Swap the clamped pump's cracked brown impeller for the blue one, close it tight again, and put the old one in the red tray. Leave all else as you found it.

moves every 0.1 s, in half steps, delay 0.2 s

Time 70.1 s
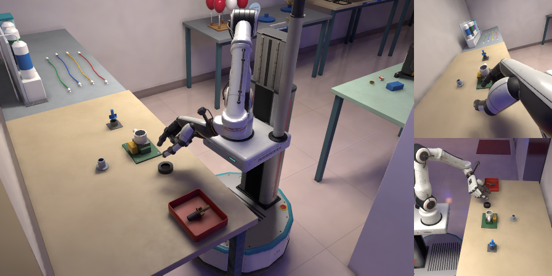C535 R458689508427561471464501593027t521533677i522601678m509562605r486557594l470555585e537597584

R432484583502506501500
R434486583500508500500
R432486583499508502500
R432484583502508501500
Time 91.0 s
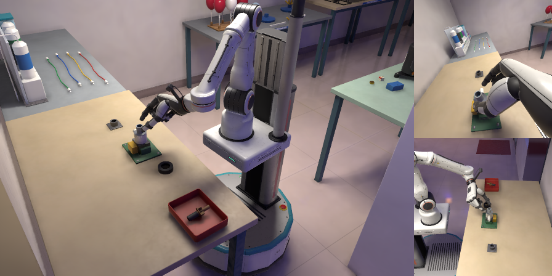C535 R441680537428567481474499597042t522523677i521611678m509562600r486558589l469556580e544597600

R521482462514450471500i500504500m500500504r500500503l501500502
R521494460516448471500l501500502
R520504458518448472500r500499502l501500502
R522510456521446475500
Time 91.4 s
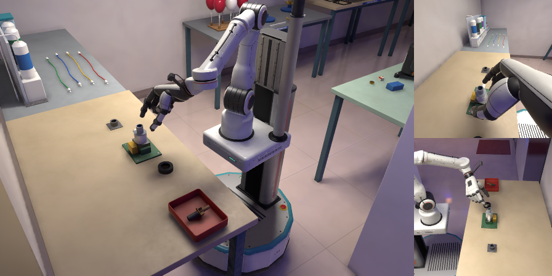C535 R446676528453583468443499582056t521514677i521619678m509562605r486558592l469557582e550599609

R523514454525446478500l500499501
R523518452527446478500r500500501l500499501
R524520451528448483500
R524522451529448485500
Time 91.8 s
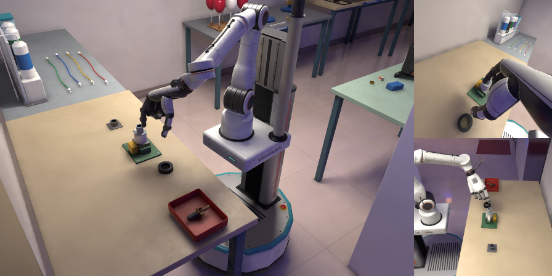C535 R453680518482595473415499553056t521514677i521619678m509562606r486557593l469556584e550599607

R526524451530448488500
R525530453529450491500
R521542460522460494500
R516552473515472498500
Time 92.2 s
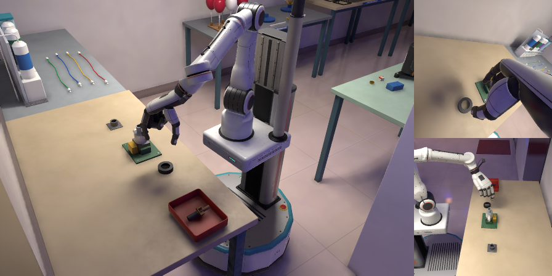C535 R459686508498600493401499517056t521514677i521619678m509562606r486557594l469555584e544597600

R507552489506486500500
R502546499
R499526502
hold
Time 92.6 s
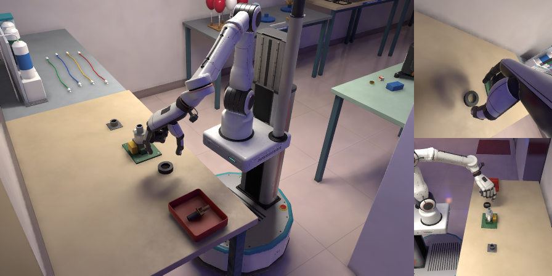C535 R461697505500600501400500504056t521514677i521619678m509562606r486557594l469555584e541596594

R499498502
hold
hold
hold
hold
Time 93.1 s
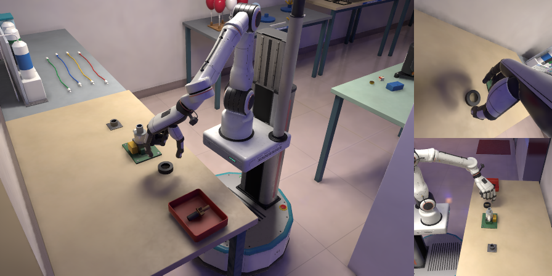C535 R461698505500600500400500504056t521514677i521619678m509562606r486557594l469555584e541596594

R499516504t500505500i500495500
R499534504
R501542504t500505500i500495500
R501540502t500504500i500495500
R499536502t500504500i500495500
R499532502t500504500i500495500
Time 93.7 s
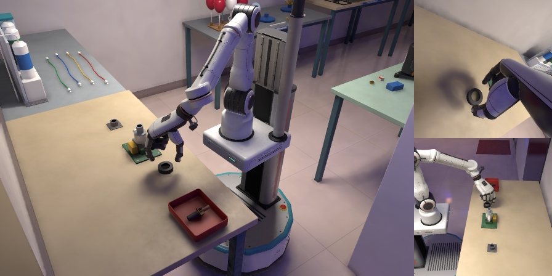C535 R461705505500600500400500504048t522518677i521614678m509562606r486557594l469555584e539596591

R499526502t500504500i500495500
R499522502t500504500i500495500
R499512502t500504500i500495500
Rt500505500i500495500
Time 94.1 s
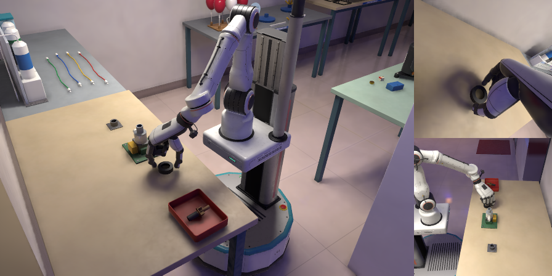C535 R461712505500600500400500504040t522523677i521607678m509562606r486557594l469555584e538596588

Rt500505500i500494500
Rt500505500
Rt500506499i501493499m500500499r500500499
Rt501517497i502482496m500500496r500500496l501501497
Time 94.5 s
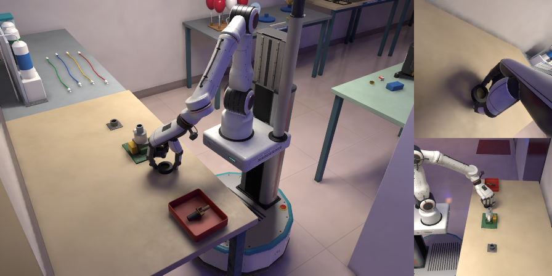C535 R461713505500600500400500504034t522528677i521604679m509562605r486557594l469555584e538596588

Rt502528493i504471492m500499495l501501496
Rt503531492i504469491m500500495r500500496
R499496502501498498500t503532492i504468491m500500495r500500496l501501496
R496476507500490500500m500500496r500500496
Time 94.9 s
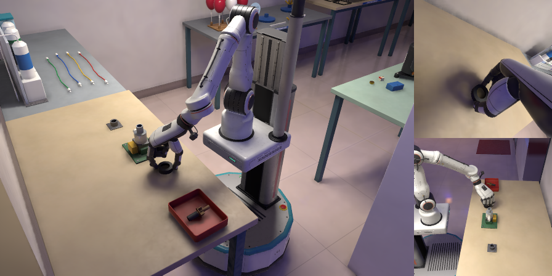C535 R461713505500600500400500504031t521530676i522602678m509561600r486557590l470556581e538596588

R491454512500478500500m500500496r500501496l501501497
R486448519500464500500m500500496r500501496l500501497
R481454524501456498500m500500496r499501496l500501497
R481460524500458500500m500500496r499501496l500501497
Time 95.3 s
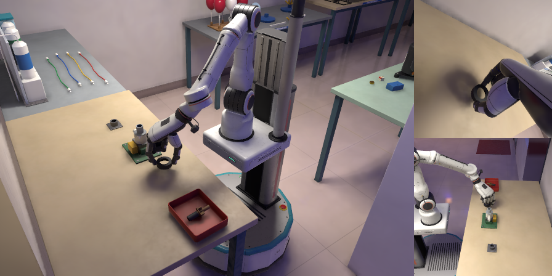C535 R459705507500600500401500487031t521529677i522602678m509562595r486558585l470558577e542597596

R484466521498462499500m500501496r499501497l500501497
R486472519498466499500
R485476517498470501500m500502498r500502498
R488478515499472502500
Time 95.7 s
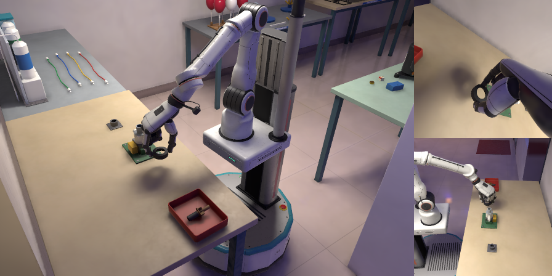C535 R456698512501600501409501459032t521529677i522602678m509563590r486559581l469559573e550598602

R488480513500474500500
R488480513500476500500
R488480513500476500500
R490480514498474499500
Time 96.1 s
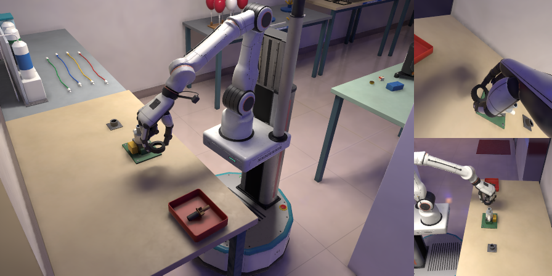C535 R453693515500600501419500441032t521529677i522602678m509564589r486560580l469559573e553598602

R489480516498474499500
R488480515500472500500
R486480515500470500500
R485476517500468500500
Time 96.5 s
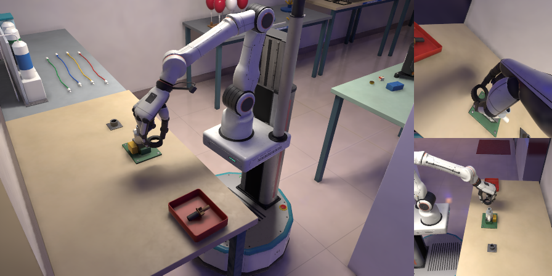C535 R451689518500600500433500426032t521529677i522602678m509564589r486560580l469559573e554598600

R485474519500464500500
R482472520500460500500
R482470522501458498500
R479468525501452498500
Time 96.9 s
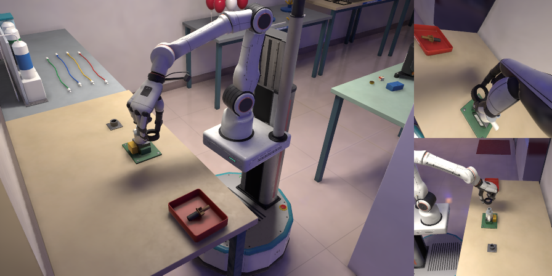C535 R447683522499600500456499410032t521529677i522602678m509564589r486560580l469559573e550597595

R476466529501448498500
R475464531501444498500
R475462532502440499500
R473464532503438497500
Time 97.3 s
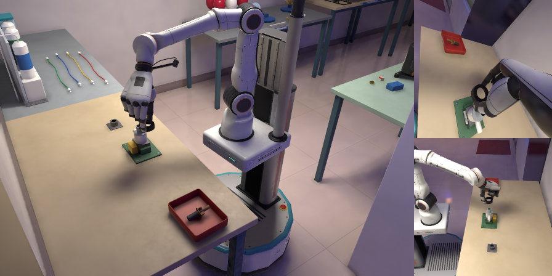C535 R442676528498600499493499400032t521529677i522602678m509564589r486560580l469559573e539596590

R472466534503438497500
R472470534503440497500
R475480531503442497500
R484516521505462497500
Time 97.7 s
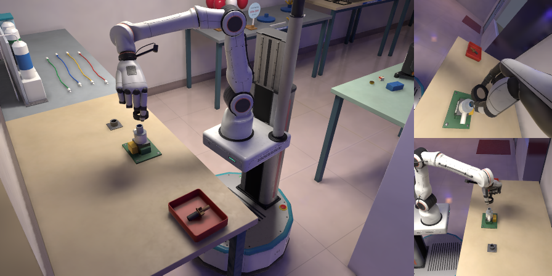C535 R436668535498600498540499408032t521529677i522602678m509564589r486560580l469559573e521598586

R493550511505482495500
R499560504
R499552502
R502530501t504532492i503469492r500501499
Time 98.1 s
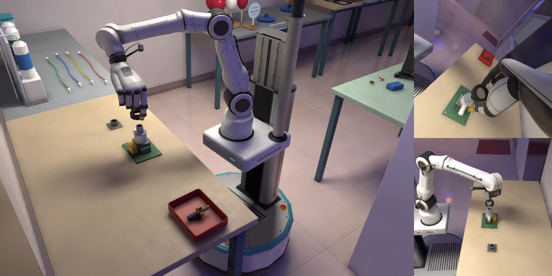C535 R434675537500600499556499417032t521529677i522602678m509564589r486560580l469559573e512601584

hold
hold
hold
R501498502
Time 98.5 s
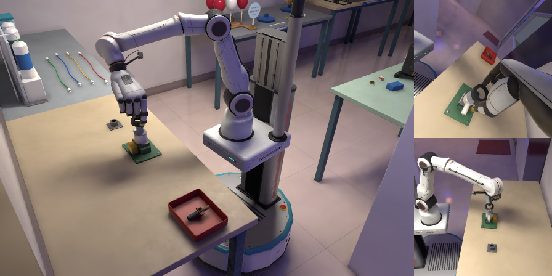C535 R434679537501600500556500417032t523530677i520602678m509564589r486561579l469559572e511601584

hold
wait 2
R504516499499500502500
R505534497
R502542499
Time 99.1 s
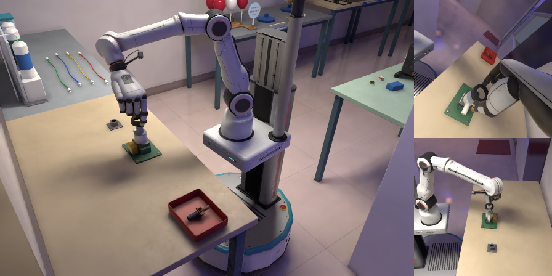C535 R434681537500600500556500417032t523530677i520602678m509564589r486561579l469559572e511601584

R502540501t501532492i505469492
R501534502
R502522501
R502510501
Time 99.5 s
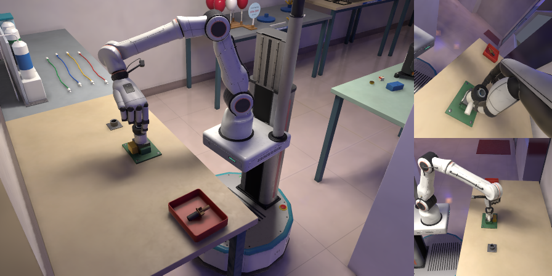C535 R434690537500600500556500417032t522530677i520602678m509564589r486561579l469559572e510601583

R502502501
hold
hold
hold
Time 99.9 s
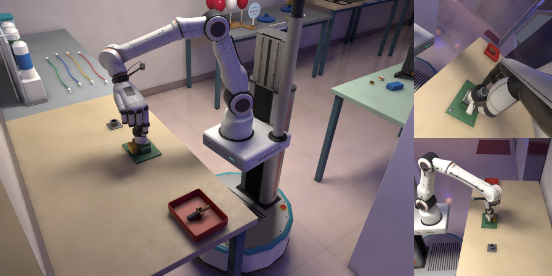C535 R434691537500600500556500417032t521529677i520602678m509564589r486561579l469559572e510601583

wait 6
R502498501500516500500
R502498501500536500500
R502496501500554500500
R502496501499566502500
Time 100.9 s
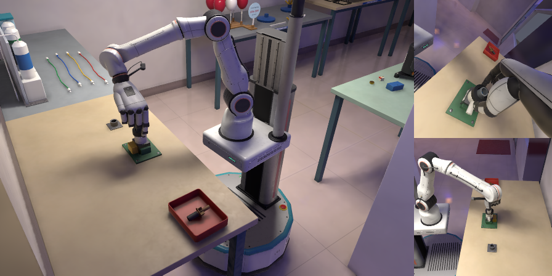C535 R434692537500600500549500413032t521529677i521602678m509564589r486561579l469559572e513600584

R502496501499574502500
R504496501499574502500
R504496501499572504500
R502496501499568504500
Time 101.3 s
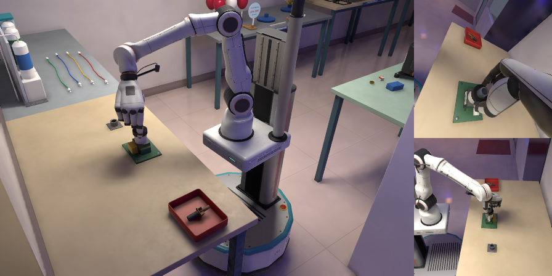C535 R434692537501600501500501400032t521529677i521602678m509564589r486561579l469559572e528597588

R501498502499560504500
R501498502499554502500
R503498503501552502500
R503498503501546502500
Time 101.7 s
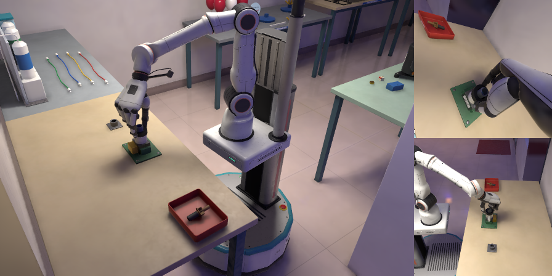C535 R434692537501600500453501412032t520530676i521602678m509564589r486561579l469559572e542596591

R503498503501542502500
R501498502501538502500
R503500503501536502500
R503500503502534501500
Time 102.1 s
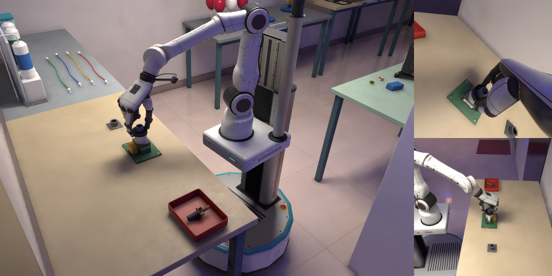C535 R434691537501600500426500433032t520530676i521603678m509564589r486561579l469559572e550597594

R503500503502530501500
R501500502502530501500
R503500505502530499500
R503500505502530499500
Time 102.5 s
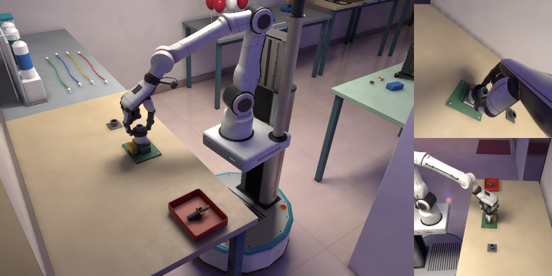C535 R434691537500600500412500453032t520531676i521603678m509564589r486561579l469559572e553598596

R503500505502532501500
R503500503502534501500
R503502503502538499500
R501502504502544499500
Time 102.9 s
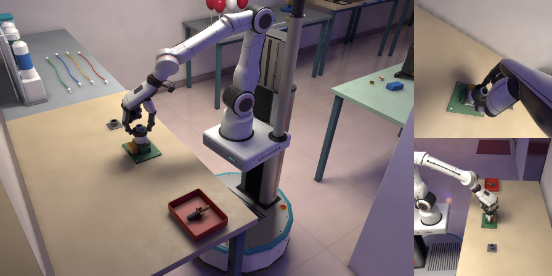C535 R434691537500600499403500475032t521531676i521603678m509564589r486561579l469559572e553598598

R501500504502550499500
R503500505502558499500
R503502505502570499500
R501502502503582497500
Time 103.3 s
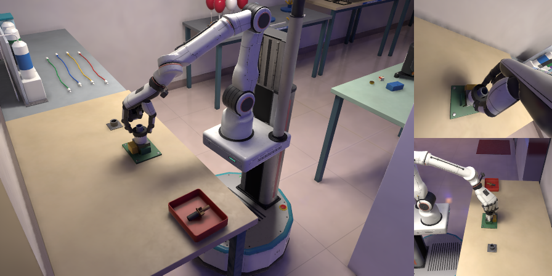C535 R434691537500600499401500510032t522531677i521603678m509564589r486561579l469559572e548597597

R501500502503588497500
R501500502503590497500
R501500502504592495500
R501500502504592495500
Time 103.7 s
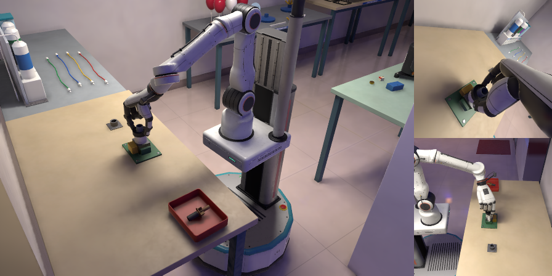C535 R434691537499600499425500567032t523530677i521603678m509564589r486561579l469559572e534597585

R501500502501592496500
R503500503501592496500
R501500502499592496500
R501500502499590496500
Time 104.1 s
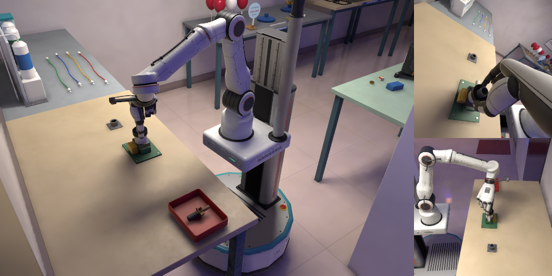C535 R434691537499600500487500599032t523530677i521602678m509564589r486561579l469559572e517601570

R501500502499592496500t500531492i505468491
R501500502499592498500
R501500502497592497500
R501500502497590497500
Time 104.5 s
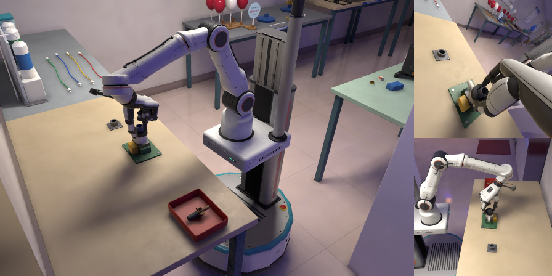C535 R434692537499600501555500583032t522530677i522602678m509564589r486561579l469559572e503608565

R502498501498586499500
R502498501498578499500
R501498502496560499500
R501498502496542499500
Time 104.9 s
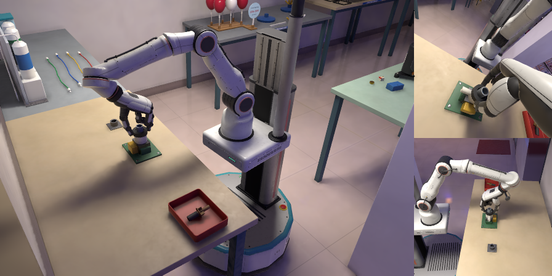C535 R434692537499600501595500530032t520530677i523602678m509564589r486561579l469559572e495611568

R502498501496522501500
Rt504531492
hold
hold
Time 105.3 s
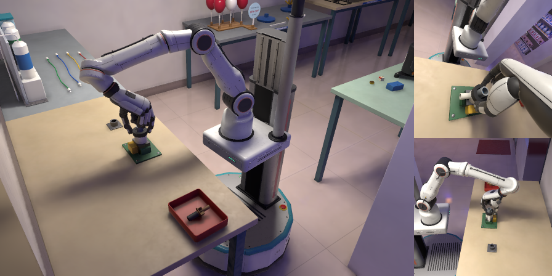C535 R434692537500600500600500503032t520530677i523602678m509564589r486561579l469559572e495610571

R502498501500496500500t502516497i501484497
Rt499500500i500499500
R502498501499494502500t499499500i500501500
R502498501499492502500t499499500i500501500
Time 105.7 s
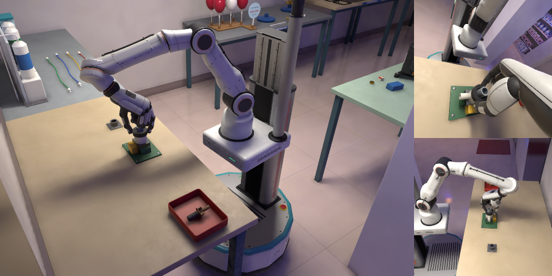C535 R434692537500600500600500504033t521529677i522603678m509564589r486561579l469559572e495610571

R502498501500480500500t499499500i500501500
R501498502500464500500t499498500i500502500
R501500502500444500500t500493500i500507500m500499506r500498505l501498503
R502500501502426501500i500508500m500499508l501496505
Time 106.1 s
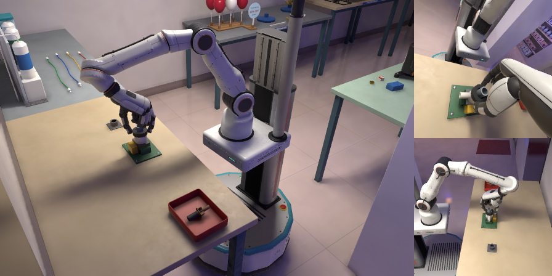C535 R434692537500600499599500516037t521527677i522605679m509564589r486561579l469559572e496610569

R502500501502416501500t501496500i499504500m500499508r500496506l500499506
R501500502501410502500t501500500m500500508r500498507l500499504
R503500503501408502500m500499508r500499506
R503498503502408501500r500500506l500500502
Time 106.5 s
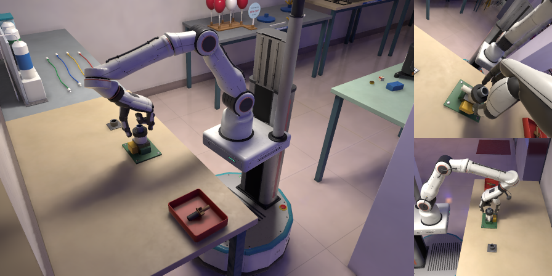C535 R434692537501600498574501567045t521521677i522612679m509563598r486557586l469557578e501608565

R501496502504406501500m500500503r500500503l500500502
R501496502501408502500r500500503l501500502
R501498502501408502500m500500501l501500502
R501498502501408502500l500500502
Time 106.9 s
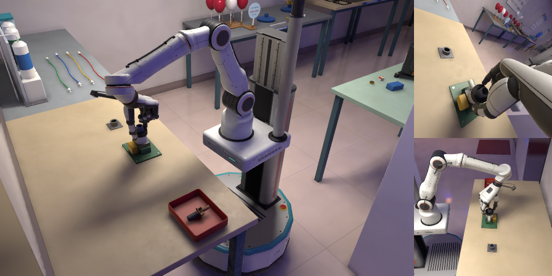C535 R434692537501600499513500599044t521522677i521612679m509562605r486557592l469556581e514602569

R501498502499408504500l500500502
R501496504497410503500
R503496503499410502500l501499501
R501496502499410504500l501499501
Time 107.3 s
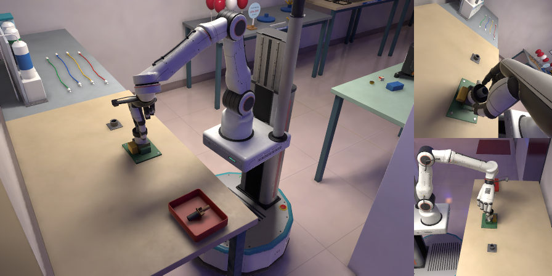C535 R434692537502600500446501584044t521522677i521612679m509562605r486557594l469556583e530597582

R501498502497412503500
R501498502498416501500
R501496502497428503500
R501496502497440503500
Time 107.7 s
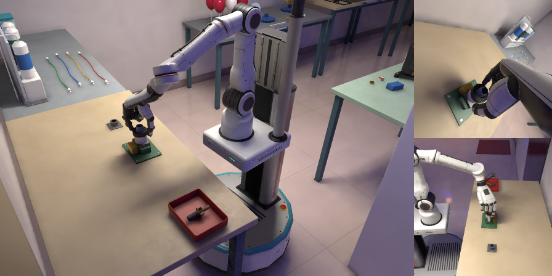C535 R434692538502600501405501531044t521522677i521612679m509562605r486557594l470555584e545597595

R501498502497448503500
R500498500496456501500
R499496502496464501500
R499498502498466501500
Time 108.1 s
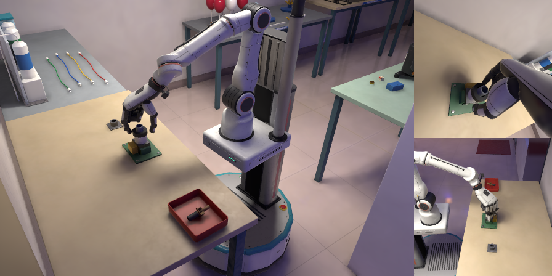C535 R435692537501600502401501486044t521522677i521612679m509562605r486557594l470555584e552598598

R499498502498468501500
R499498502498470501500
R500498500498470499500
R500498500498470499500
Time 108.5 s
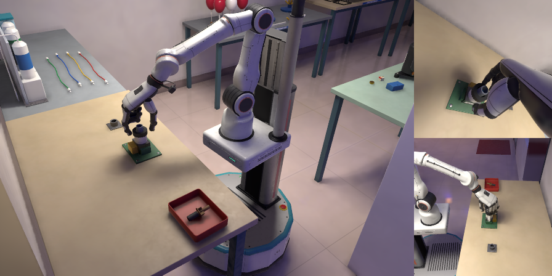C535 R435692538500600501408501461044t521522677i521612679m509562605r486557594l470555584e553598596

R498498499498470499500
R499498502498470499500
R499500502498466501500
R500500500498464501500
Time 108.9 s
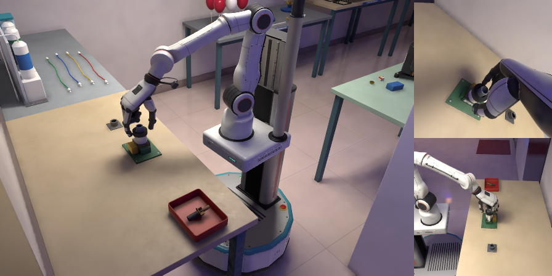C535 R435692537500600501419501441044t521522677i521612679m509562605r486557594l470555584e551597594

R498498499498460499500
R499498502499458498500
R499498502499454498500
R500500500498448499500
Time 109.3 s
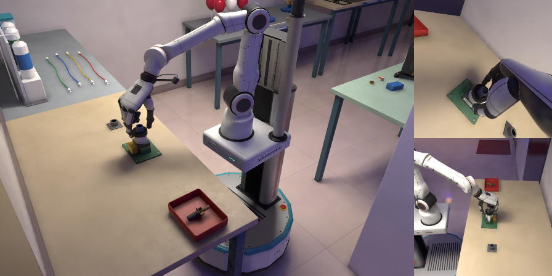C535 R434692537499600501440500420044t521522677i521612679m509562605r486557594l470555584e546597592

R500500500500440500500
R499500502501436498500
R499500502501432498500
R499502502501428496500
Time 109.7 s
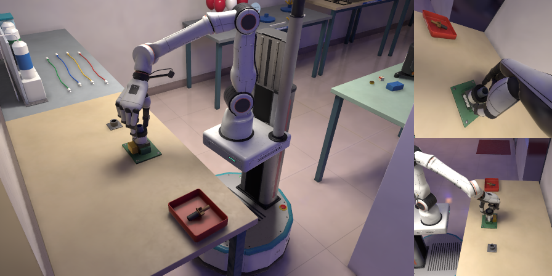C535 R435691537498600500478500402044t521522677i521612679m509562605r486557594l470555584e533597589

R499502502501426496500
R499502502501428496500
R501500502501442496500
R502500501503458497500
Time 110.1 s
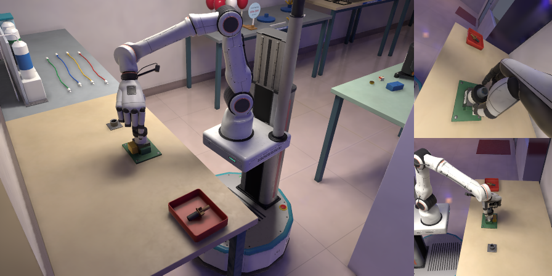C535 R434692538498600499533500405044t521522677i521612679m509562605r486557594l470555584e516599585

R502502501503478497500
hold
R501500502
hold
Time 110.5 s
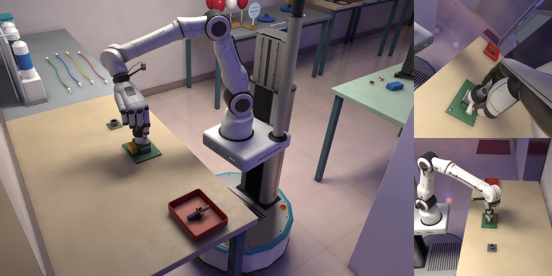C535 R434692537499600499557500417044t521522677i521612679m509562605r486557594l470555584e510601583

Rt500503500i500496500
R501498502500502500500t500509500i500490500
R501498502500506500500t500513500i500487500
R501498502500520500500t500512500i500492500
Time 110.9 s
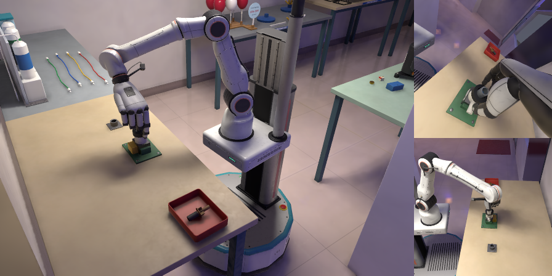C535 R434692538500600500556500417039t521525677i521607679m509562605r486557594l470555584e510601583

R501500502500536500500t500504499i501492498m500500499r500500499
R502500501500552500500t501515496i502481495m500500496r500501496l500501497
R502500501499566502500t503526493i504469492m500499495r500500496l501500496
R501498502499574502500t503529493i504468492m500500495r500500496l501501496
